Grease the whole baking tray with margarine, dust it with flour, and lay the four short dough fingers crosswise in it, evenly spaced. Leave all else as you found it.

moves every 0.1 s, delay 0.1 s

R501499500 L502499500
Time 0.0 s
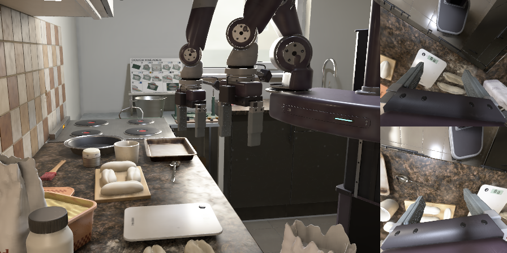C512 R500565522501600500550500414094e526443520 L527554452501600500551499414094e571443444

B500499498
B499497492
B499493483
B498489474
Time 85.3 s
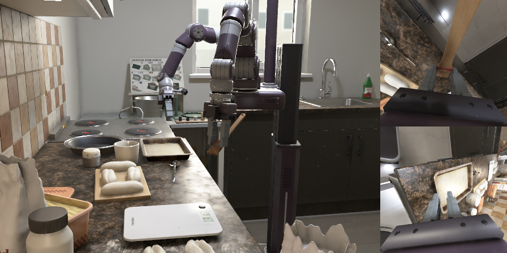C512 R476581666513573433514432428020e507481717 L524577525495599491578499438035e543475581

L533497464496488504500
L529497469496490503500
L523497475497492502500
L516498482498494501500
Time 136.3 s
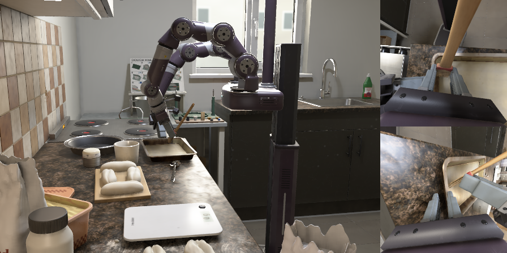C512 R469602654520571432520429432021e496505707 L477594643538587532514529405035e490485628

L514502504
L537501511
R503505501 L544498514
L523497510
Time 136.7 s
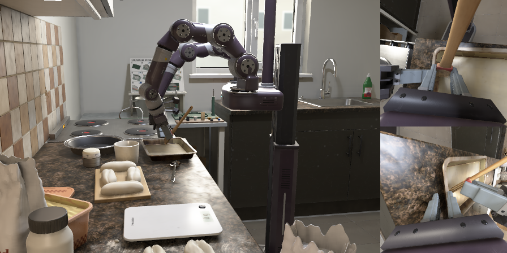C512 R469602655520571433521430432021e496505707 L482594644533586539517535408035e494481627

L490497501
L465498494
L456501489
R503506500 L478502494
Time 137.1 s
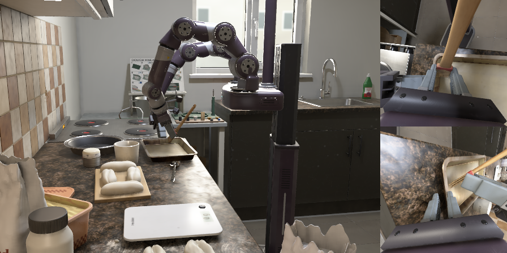C512 R469602655520571433521430432021e496505707 L477593643536585538517535408035e490486626

L514502503
L538500511
L544498514
L524497510
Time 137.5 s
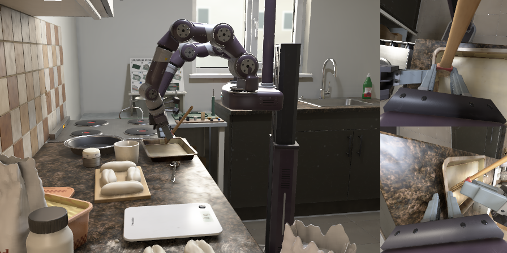C512 R469602655520571433521430432021e496505707 L483594644534586539517535408035e494481627

L492497501
L469499494
L461501491
L471501493
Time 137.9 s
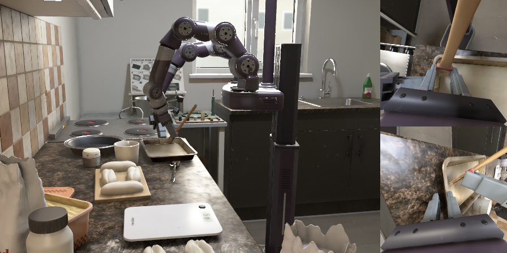C512 R469602655520571433521430432021e496505707 L479594644536585538517535408035e490485627

L486500497
hold
hold
L498500501500499502500
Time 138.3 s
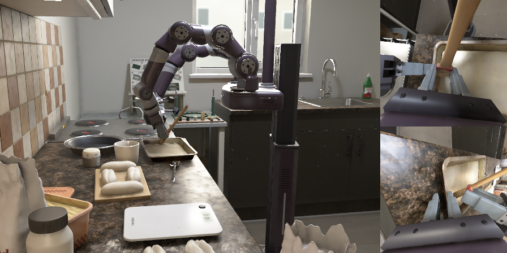C512 R469602655520571433521430432021e496505707 L473594642535585539517535408035e490486626

L491500500499496505500
L484500498497493508500
L479500496497491511500
L477500496498491511500
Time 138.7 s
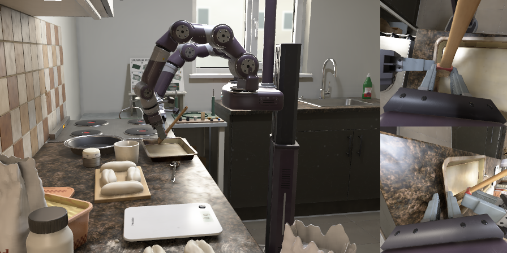C512 R469602655520571433521430432021e496505707 L468594641523589539521534408035e491484626

L478501495498491510500
L486501496497493509500
L510502502498496506500
L533501509
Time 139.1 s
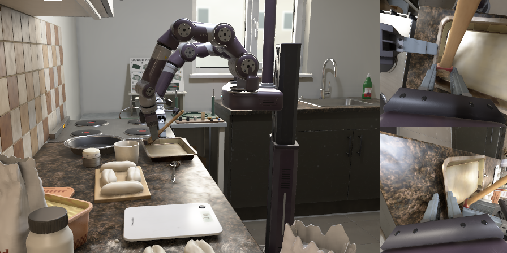C512 R469602655520571433520429432021e496505707 L462595640509592538526534410035e493482625

L544499512
L537498510
L505497502
L473497494
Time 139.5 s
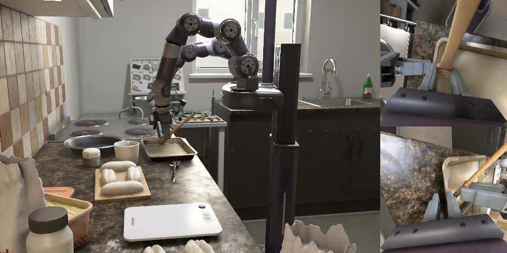C512 R469602655520571433521430432021e496505707 L477595644507592537526535410035e498478627

L457499490
L464501492
L496501500
L527501508
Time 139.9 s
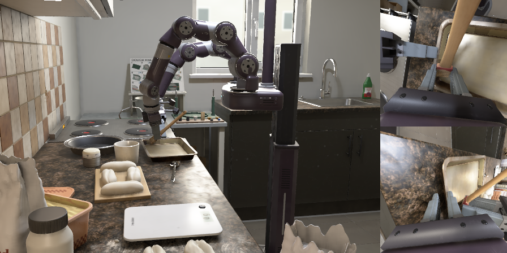C512 R469602655520571433520430432021e496505707 L462595640509592537526534410035e494482626

R503505500 L543500514
L537498515
L507498508
L479498499
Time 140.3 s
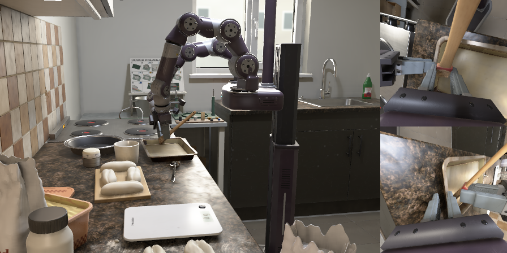C512 R469602655520571433521430432021e496505707 L476595644506593536527533410035e498478628

R502506500 L462500491
L463501489
R502506500 L478500492
L493499497
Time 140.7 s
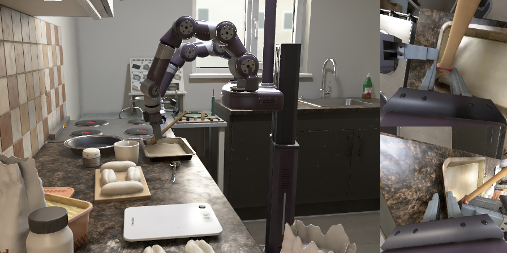C512 R470602655521571433520430432021e496505707 L462595641509592538526534410035e493482626

hold
R502505500
L500500501499499499500
L499500501495496498500
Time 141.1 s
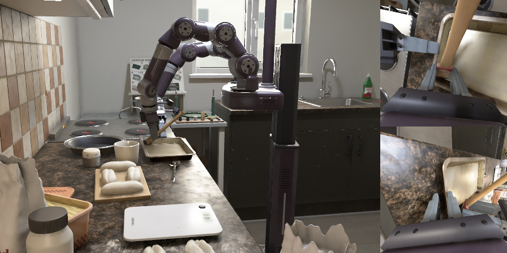C512 R470602655521571433521430432021e496505707 L461595641508593537527534410035e493482626

L497500501491494498500
L493499496493495498500
L491499494496497499500
R502506500 L499500503
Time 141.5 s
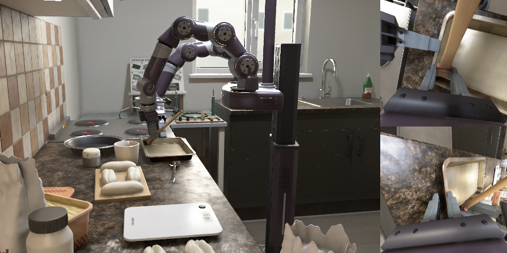C512 R470602655520571433521430432021e496505707 L459595639509595529533525409035e492482628

L505500511
L500499502
L493499491
L499500499
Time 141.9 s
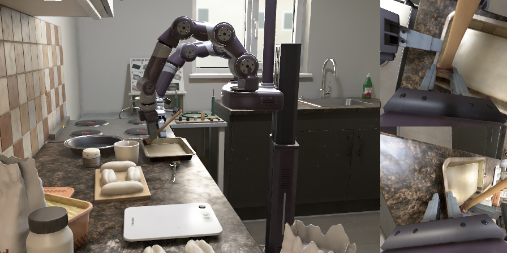C512 R470602655520571433521430432021e496505707 L459595640509596528534524409035e491482629

L505500509
R502505500 L500500502
L493499492
L498499499
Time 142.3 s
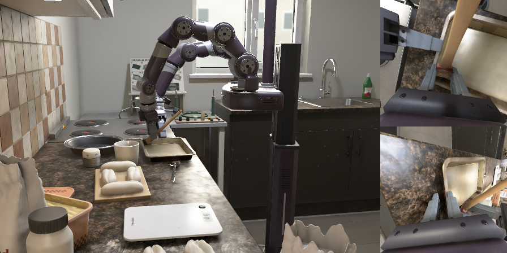C512 R470602655520571433521430432021e496505707 L459595640509596528534524409035e491482629

R502506500 L505499509
L501499503
L494499492
L498500498
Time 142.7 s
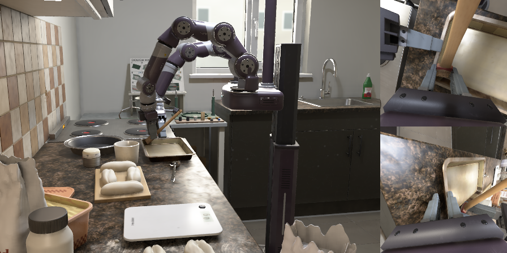C512 R470602655520571433521430432021e496505707 L459595640509596528534524409035e491482629

L505500509
L502500505
R502505500 L494499493
L493499491
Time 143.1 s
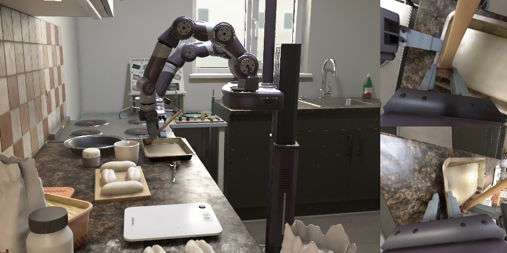C512 R470602655520571433521430432021e496505707 L459595641509596528534524409035e491482629

hold
R502506500
hold
L500500495499500500500
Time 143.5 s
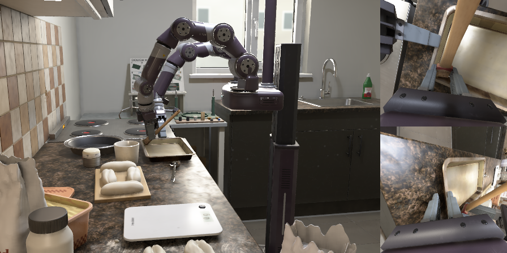C512 R470602655520571433521430432021e496505707 L458595639509596528534524409035e491482628

L504500475497501500500
L509500456494503499500
L512499447492504498500
L510500457492503497500
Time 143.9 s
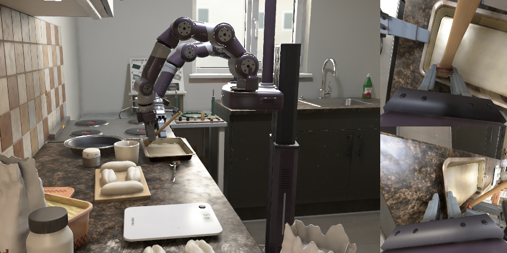C512 R470602655520571433520429432021e496505707 L461595624511597522531517406035e493482621

L500500496
L491499534497501499500
L487499553
L490499546
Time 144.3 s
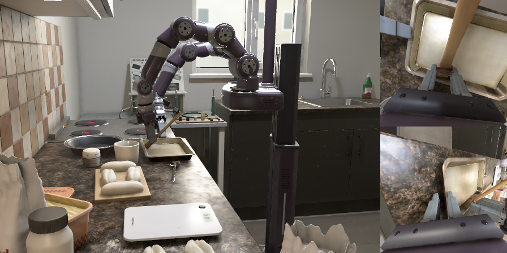C512 R470602655520571433521430432021e496505707 L459595628513598516529511405035e491482628

R502505500 L499499507
L507499468
R502506500 L511499447
L509500454
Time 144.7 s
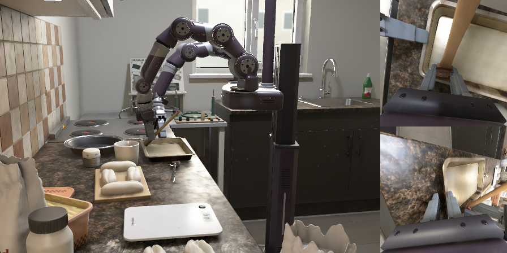C512 R470602655520571433521430432021e496505707 L460595624513598518529513405035e492482623

R502505500 L499500493
L490499533
R502506501 L488499554
L491499548
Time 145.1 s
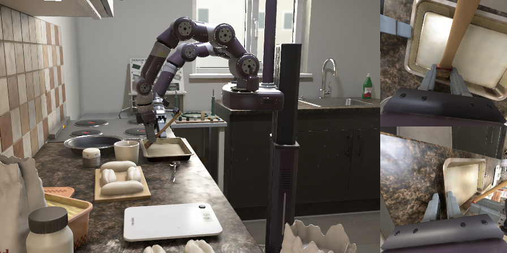C512 R469602654520571433521430432021e496505707 L458595631513598516529511405035e491482628

L499499510
L506499472
L510500453
L509500455
